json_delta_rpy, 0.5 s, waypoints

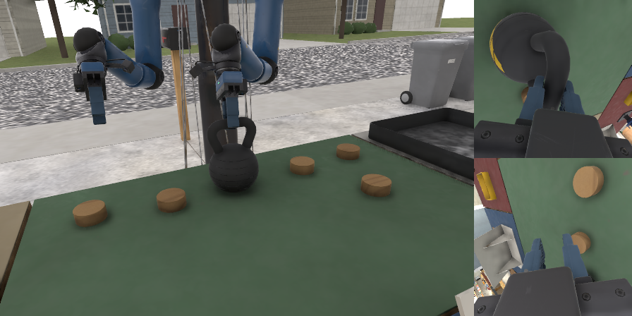R 559 -253 228, 68 22 -70, -63 -32 -71, 28. L 520 63 180, 45 3 -89, 86 27 44, 26. Camera 1301 73 424, -92 0 -40, 2 100 -4

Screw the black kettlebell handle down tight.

{"right": {"position": {"x": 0.4, "y": 0.1, "z": -0.3}}, "left": {"position": {"x": 1.3, "y": 0.8, "z": 0.7}, "rotation": {"roll": 0.0, "pitch": 0.0, "yaw": -20.4}, "grip": 0.00}}
